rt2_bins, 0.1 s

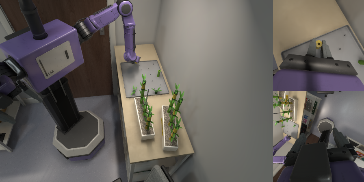R 401 -291 526, 14 26 -96, -17 -94 -28, 94. L 247 601 69, -15 69 -71, 98 22 0, 20. Base. Camera 856 -340 1014, -33 54 -77, 81 59 6

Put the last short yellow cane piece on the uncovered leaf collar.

0 128 128 128 128 128 128 0 139 118 139 128 128 120 217 128 128 128
